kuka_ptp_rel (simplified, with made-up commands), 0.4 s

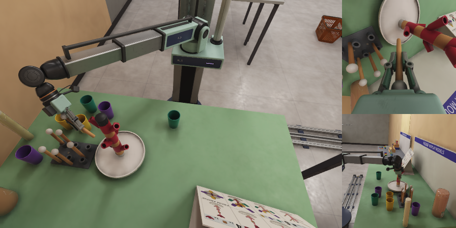R joints 37 100 216 216 35 -102 -18, 815 -423 220, 29 49 -82, 13 83 54, 13. Torso joints 668. Base. Camera 1118 -15 815, -57 -6 -82, -13 99 2

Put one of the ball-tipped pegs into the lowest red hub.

PTP_REL {A1 -0.50, A2 -1.15, A3 -3.7, A4 -3.6, A5 2.93, A6 0.15, A7 0.73}
GRIP(0.0)
